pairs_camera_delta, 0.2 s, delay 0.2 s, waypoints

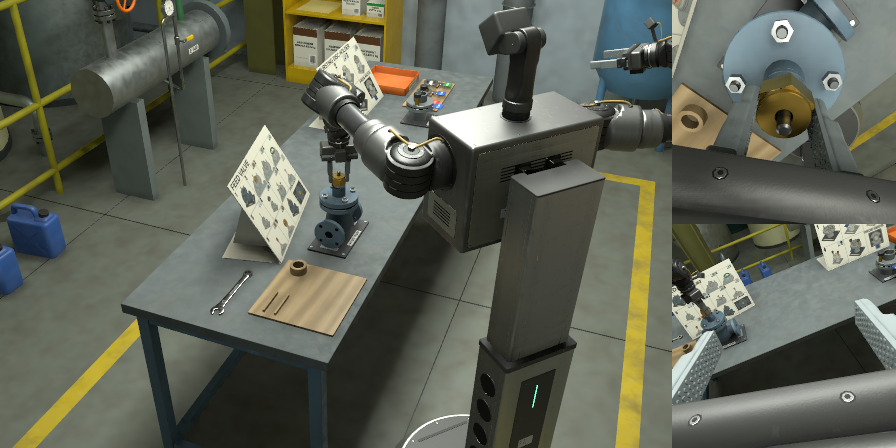R 753 -466 2013, -79 -5 61, 57 -42 71, 110. L 9 -143 2207, 1 84 55, 99 -8 11, 40. Base. Camera 2118, 0 -83 -55

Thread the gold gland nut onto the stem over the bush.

R: position x=-1 y=+0 z=-1 | L: position x=+0 y=+0 z=+0 rotation rx=+0.2 ry=+45.2 rz=+29.9 grip=-10 | base forward=+0 left=+0 turn_left=+0.0
